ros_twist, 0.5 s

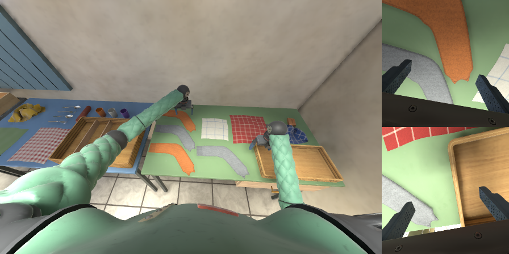R 534 -451 926, 0 0 -100, -3 -100 0, 110. L 844 51 930, 0 0 -100, 0 -100 0, 110. Base. Head 0 52. Camera 138 -3 1667, 61 0 -79, 0 -100 0

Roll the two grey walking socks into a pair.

right_twist: {linear: {x: 0.030, y: 0.146, z: -0.007}, angular: {x: 0.00, y: -0.01, z: -0.32}}
right_gripper: {position: 0.097}
left_twist: {linear: {x: -0.018, y: 0.066, z: -0.008}, angular: {x: 0.00, y: 0.00, z: -0.01}}
left_gripper: {position: 0.097}
cmd_vel: {linear: {x: 0.000, y: 0.000}, angular: {z: 0.000}}
head: {pan: 0.00, tilt: 0.00}
